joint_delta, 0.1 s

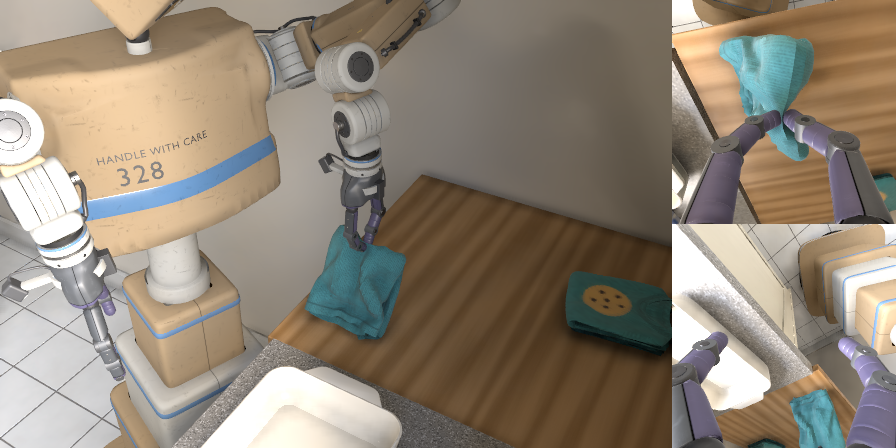R joints 138 37 -120 125 -60 28 15, 330 -218 1085, 4 13 -99, -96 28 0, 106, tips 0 -62 146, 0 61 146. L joints 128 24 -115 120 -70 25 106, 328 214 1048, -2 8 -100, -25 97 8, 0, tips 0 7 147, 0 -9 148. Torso joints 542. Base. Camera 1015 -357 1720, -65 48 -58, 60 80 0

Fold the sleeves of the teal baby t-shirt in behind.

R501500500500500501500501t500500500i500501500 L503475501480495518500500t500463474i500550459 B500500500
